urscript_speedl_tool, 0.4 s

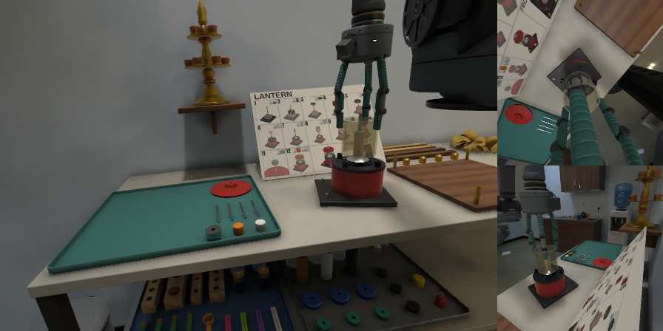R 258 99 594, 0 100 0, 99 0 -11, 77. Base. Camera 286, -2 30 95, 100 7 0

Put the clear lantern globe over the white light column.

speedl(in_tool([-0.001, -0.002, 0.029, 0.00, 0.00, 0.00]), a=5)
rq_move(118)
set_base([0.000, 0.000, 0.000])
